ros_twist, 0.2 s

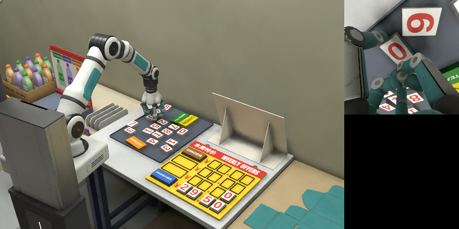R 658 10 29, 0 0 -100, -15 -99 0, 52, tips 0 -49 146, -14 4 118, 16 21 146, -15 22 147, 20 7 91. Base. Camera -870 -1069 1173, 72 45 -52, 51 -86 -4

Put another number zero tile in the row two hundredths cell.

twist: {linear: {x: 0.000, y: 0.002, z: -0.028}, angular: {x: 0.00, y: 0.00, z: 0.00}}
gripper: {position: 0.052}
thumb: {thumb_x: 0.000, thumb_y: 0.000, thumb_z: 0.000}
index: {index_x: 0.000, index_y: 0.000, index_z: 0.000}
middle: {middle_x: 0.000, middle_y: 0.000, middle_z: 0.000}
ring: {ring_x: 0.000, ring_y: 0.000, ring_z: 0.000}
little: {little_x: 0.000, little_y: 0.000, little_z: 0.000}
cmd_vel: {linear: {x: 0.000, y: 0.000}, angular: {z: 0.00}}
